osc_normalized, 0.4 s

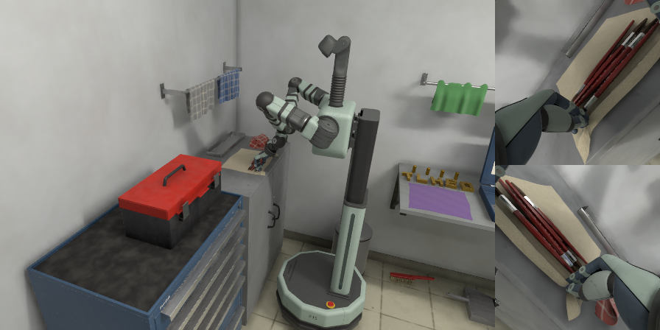R 400 -173 918, -1 0 -100, 100 -4 -1, 0, tips 14 34 105, 21 41 105, 5 40 106, -11 38 102. L 404 27 919, 0 0 -100, -100 0 0, 0, tips 13 -37 105, 19 -40 105, 6 -38 106, -10 -38 103. Base. Camera -88 1589 1734, 31 -85 -44, -94 -35 2

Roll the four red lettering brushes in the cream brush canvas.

[0.025, 0.000, 0.088, 0.000, 0.000, 0.000, 1.00, 0.000, 0.000, 0.000, 0.000, 0.000, 0.000, 0.000, 0.000, 0.000, 0.000, 0.000, 0.000, 0.028, -0.004, 0.087, 0.000, 0.000, 0.000, 1.00, 0.000, 0.000, 0.000, 0.000, 0.000, 0.000, 0.000, 0.000, 0.000, 0.000, 0.000, 0.000, 0.000, 0.000, 0.000]
